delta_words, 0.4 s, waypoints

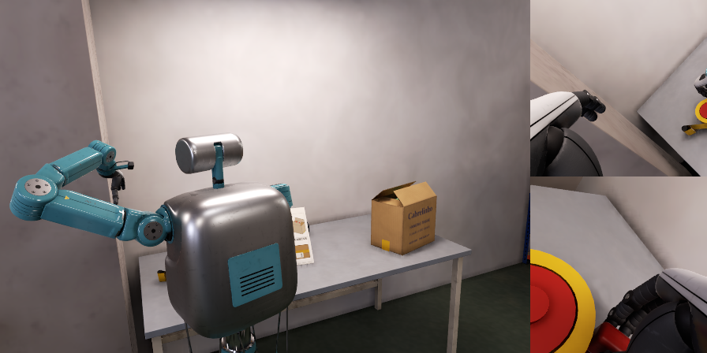R -386 796 1695, 2 100 2, -56 0 83, 16, tips 15 28 124, 25 59 125, 6 60 125. L -552 325 1268, -2 100 8, 25 9 -97, 96, tips 15 36 106, 21 -129 107, 4 -130 108. Base. Camera 1607, -1 21 98, 100 5 0

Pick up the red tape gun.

R left 6 up 52 near 4 tipaway 9 ccw 1 tipright 13 close 15t502525492i497487495m499490496 L right 0t500500500i500500500m500501500 B500500500
